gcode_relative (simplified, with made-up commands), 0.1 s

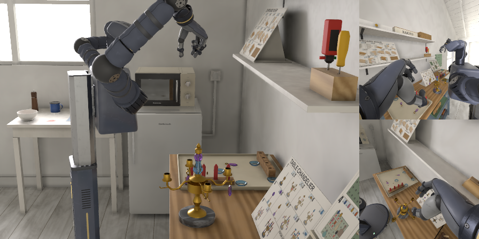R 222 -460 685, -9 33 -94, 97 26 0, 38, tips 15 21 124, 24 73 125, 7 73 125, -10 40 66, -22 39 59. L 218 463 606, -21 -81 -55, -58 56 -59, 33, tips 15 -14 110, 15 -80 110, 7 -44 74, -9 -40 66, -21 -39 60. Base. Camera -260 -1782 829, 31 91 -26, 95 -32 1

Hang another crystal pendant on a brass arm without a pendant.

T1 G91 G1 X0.0 Y0.0 Z0.0 A0.0 B0.0 C0.0 S37.8
T2 G91 G1 X0.0 Y0.0 Z0.0 A0.0 B0.0 C0.0 S32.9
M100 (base) 0.0 0.0 2.3
